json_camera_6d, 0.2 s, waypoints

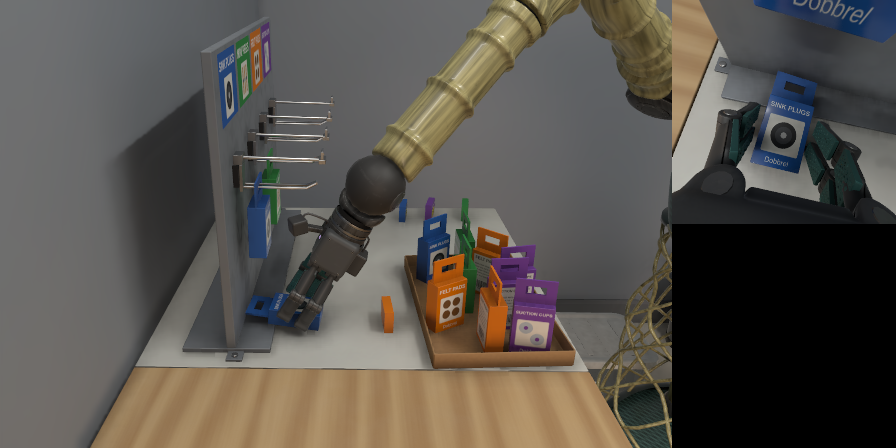R -57 125 975, -50 78 38, 10 -38 92, 70. Camera 522, -1 -92 -38
{"arm": {"position": [-0.057, 0.125, 0.975], "rotation": [-0.862, -0.495, -0.108, 0.101, -0.377, 0.921], "gripper": 0.070}}

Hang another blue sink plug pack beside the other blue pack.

{"arm": {"position": [-0.057, 0.125, 0.975], "rotation": [-0.862, -0.495, -0.108, 0.101, -0.378, 0.920], "gripper": 0.052}}
